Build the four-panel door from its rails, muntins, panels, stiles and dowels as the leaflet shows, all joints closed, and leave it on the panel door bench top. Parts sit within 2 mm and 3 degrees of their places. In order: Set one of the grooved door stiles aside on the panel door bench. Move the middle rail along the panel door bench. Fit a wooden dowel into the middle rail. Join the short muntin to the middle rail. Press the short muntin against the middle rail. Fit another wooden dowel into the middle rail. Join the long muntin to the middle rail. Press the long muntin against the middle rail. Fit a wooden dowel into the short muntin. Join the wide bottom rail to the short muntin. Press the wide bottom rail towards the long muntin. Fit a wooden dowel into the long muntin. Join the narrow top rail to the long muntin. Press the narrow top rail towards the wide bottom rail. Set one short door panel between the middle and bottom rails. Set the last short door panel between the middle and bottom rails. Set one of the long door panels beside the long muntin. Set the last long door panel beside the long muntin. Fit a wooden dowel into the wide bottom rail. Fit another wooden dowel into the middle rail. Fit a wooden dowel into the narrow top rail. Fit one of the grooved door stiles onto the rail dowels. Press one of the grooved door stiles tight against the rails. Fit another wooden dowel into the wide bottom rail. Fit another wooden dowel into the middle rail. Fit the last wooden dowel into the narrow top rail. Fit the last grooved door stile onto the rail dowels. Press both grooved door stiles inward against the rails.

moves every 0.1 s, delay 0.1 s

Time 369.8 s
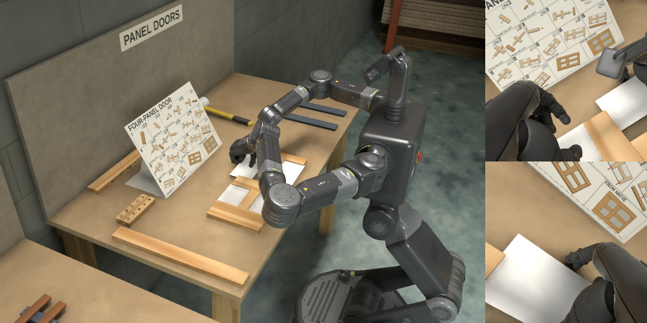C534 R511766640520597490412523542096t515488623i524605625m506606626r490540565l479539559e581705689 L506738597510598519585502448017t515476624i515431625m506457574r490459566l478461559e530703496

R511496496498500494500e499494498
R515498494e501495501
R515498493
R514500494i500502499
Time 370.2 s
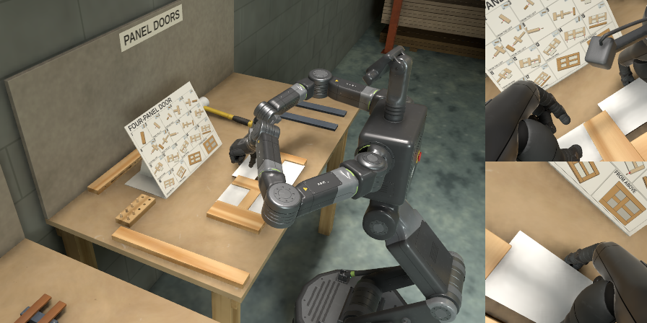C534 R516765638527595487414530541096t515488623i524604625m506606626r490540566l479539559e581704690 L506738597510598519585502448017t515476624i515431625m506457574r490459566l478461559e530703496

R511499496
R508499497
R506499498i500503499
Ri500504499
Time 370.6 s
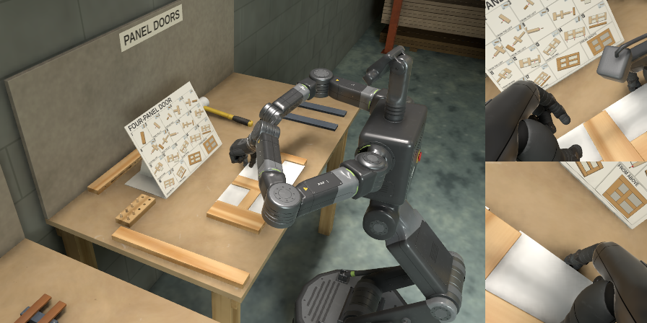C534 R519765636527595487414530542096t515488623i524604625m506606626r490540566l479539559e582704690 L506738597510598519585502448017t515476624i515431625m506457574r490459566l478461559e530703496

hold
hold
Ri500499500
Lt500504501i499494502
Lt500515502i499484502
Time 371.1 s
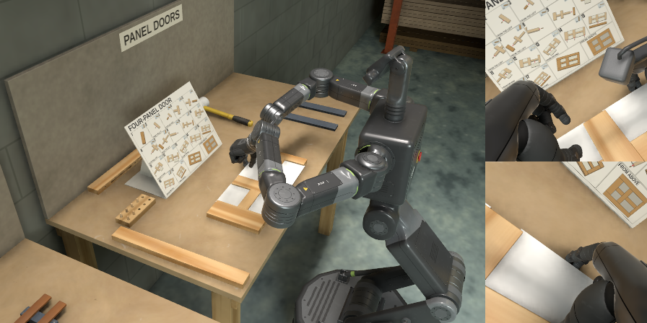C534 R520765636527595487414530541096t515488623i524607624m506607625r490540566l479539559e582704691 L506738597510598519585502448017t515476624i515431625m506457574r490459566l478461559e530703496

Lt501526501i500472500
Lt501529498i501471497
Rm500499500 Lt501523497i501480497
Lt500513497
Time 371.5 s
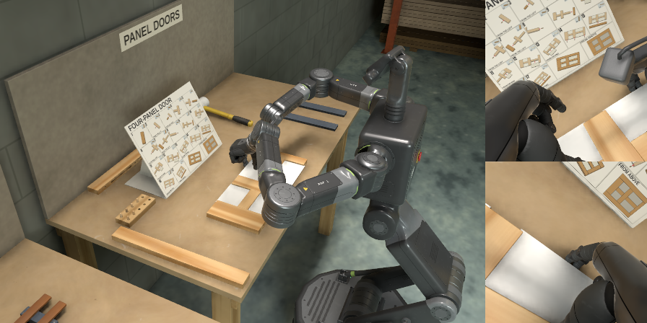C534 R520765636527595487414530541096t515488623i524606624m506607625r490540566l479539559e582704690 L506738597510598519585502448054t515499626i515404626m506457574r490459566l478461559e530703496

Ri500499501
hold
R501498500 L500499500t500493502i500502501
R499495501 L491501497497501503500t500487502i500508502
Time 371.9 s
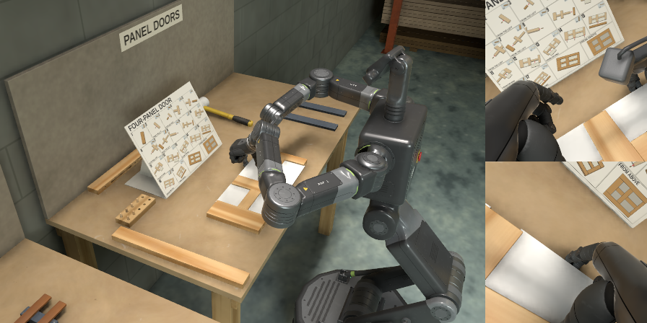C534 R519765636527595487414530541096t515488623i524606624m506607625r490540566l479539559e582704690 L506738597510598519585502448071t515512623i515395624m506457574r490459566l478461559e530703496

R497489502 L479503492494503506500t500485500i500511501
R496481503 L466505488491505509500t500488496i500512500
R496474503 L457506485489505511500t500491492
R497473503 L452507484488506513500t501489484i500508490
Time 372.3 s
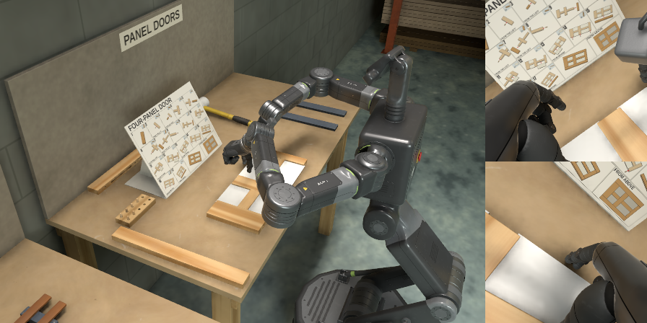C534 R518762636528595487414530541096t515488623i524606624m506606625r490540566l479539559e581702690 L498740594503599512583504444049t515496623i515407626m506457574r490459566l478461559e530703497

R499477502 L451507483487507514500t500491486i500511483e497499505
R500486501 L451507483487507514500t501489490i501511484e497498505
L450507483487506514500t501489496i501510491
L451508483488506514500t501490499i501510498
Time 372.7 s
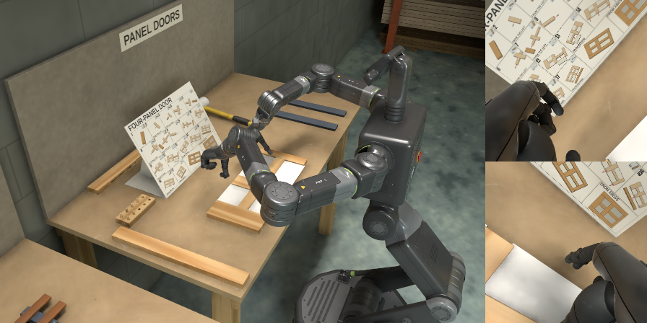C534 R517753637527595487414530542096t515488623i524606624m506606625r490540566l479539559e581698690 L474744584484598492575507435027t516482607i516422609m506457574r490459566l478461559e528703499

L451508482488507514500t501491500i501511500
R502499500 L451508482487507514500t499501499i500501499
L450508482487506514500t500496498i501505497m501500498r500500498l501500498
L450508482487506515500t500504500i501503500m501500500r500500501l501500500
